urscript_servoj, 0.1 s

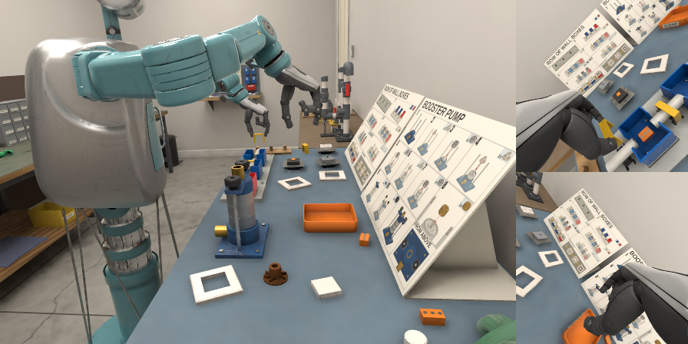R joints 97 62 -77 119 64 -80 58, 516 -262 233, 0 0 -100, 100 0 0, 33, tips 15 13 124, 15 80 125, 6 44 74. L joints 75 56 -73 120 52 -65 44, 499 191 120, 0 0 -100, -92 39 0, 20, tips 15 -23 124, 14 -72 125, 6 -45 63. Torso joints 276. Base. Camera 241 -1037 382, 19 93 -31, 97 -22 -7
servoj([1.6876, 1.0831, -1.3398, 2.0848, 1.1104, -1.3949, 1.0050]) # right
rq_move(167) # right
set_thumb([0.015, 0.013, 0.124]) # right
set_index([0.015, 0.080, 0.125]) # right
set_middle([0.006, 0.044, 0.074]) # right
servoj([1.3017, 0.9847, -1.2793, 2.0997, 0.9104, -1.1336, 0.7597]) # left
rq_move(202) # left
set_thumb([0.015, -0.023, 0.124]) # left
set_index([0.014, -0.072, 0.125]) # left
set_middle([0.006, -0.045, 0.063]) # left
set_torso([0.276])
set_base([0.000, 0.000, 0.0000])

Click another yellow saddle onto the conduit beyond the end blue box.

servoj([1.6876, 1.0823, -1.3404, 2.0840, 1.1096, -1.3954, 1.0049]) # right
servoj([1.2407, 1.0493, -1.2833, 2.0963, 0.8663, -1.0723, 0.7692]) # left
rq_move(242) # left
set_thumb([0.020, -0.066, 0.105]) # left
set_index([0.022, -0.030, 0.105]) # left
set_base([0.000, 0.000, 0.0001])
